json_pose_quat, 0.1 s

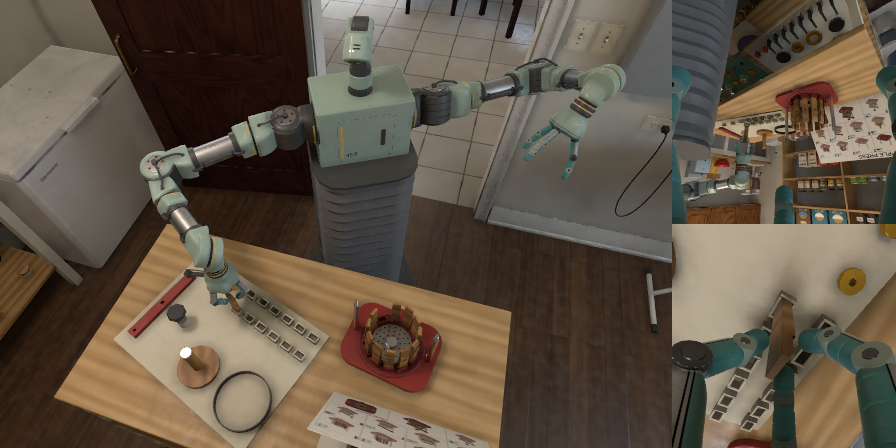R 374 -464 123, 0 0 -100, -69 72 0, 28, tips 0 -22 147, 19 11 147, -19 11 146. L 257 466 363, 22 -54 -82, 65 71 -29, 142, tips 0 82 147, 71 -41 147, -71 -41 147. Base. Camera 1009 -220 1279, -58 7 -81, 18 98 -4
{"right": {"position": [0.374, -0.464, 0.123], "rotation": [0.001, -0.373, 0.928, 0.001], "gripper": 0.028, "thumb": [0.000, -0.022, 0.147], "index": [0.019, 0.011, 0.147], "middle": [-0.019, 0.011, 0.146]}, "left": {"position": [0.257, 0.466, 0.363], "rotation": [0.199, 0.308, 0.902, -0.229], "gripper": 0.142, "thumb": [0.000, 0.082, 0.147], "index": [0.071, -0.041, 0.147], "middle": [-0.071, -0.041, 0.147]}, "base": [0.000, 0.000, 0.000]}

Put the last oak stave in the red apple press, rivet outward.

{"right": {"position": [0.374, -0.464, 0.122], "rotation": [0.000, -0.374, 0.928, 0.001], "gripper": 0.019, "thumb": [0.000, -0.017, 0.147], "index": [0.015, 0.009, 0.147], "middle": [-0.015, 0.009, 0.146]}}
